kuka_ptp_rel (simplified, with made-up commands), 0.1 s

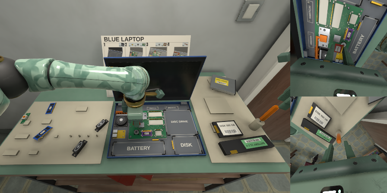R joints 67 78 -48 102 133 -130 11, 423 -474 181, 0 -1 -100, 84 -55 0, 34. L joints 95 17 -100 102 114 -97 26, 424 28 71, 0 1 -100, -100 -2 0, 26. Torso joints 323. Base. Head -1 47. Camera 151 -2 508, 68 -1 -74, -1 -100 0

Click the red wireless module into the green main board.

R: PTP_REL {A1 0.03, A2 -0.03, A3 -0.01, A4 0.00, A5 0.02, A6 -0.05, A7 0.06}
L: PTP_REL {A1 -0.73, A2 -3.83, A3 -0.30, A4 -2.46, A5 -0.37, A6 0.38, A7 1.17}
L: GRIP(0.0)
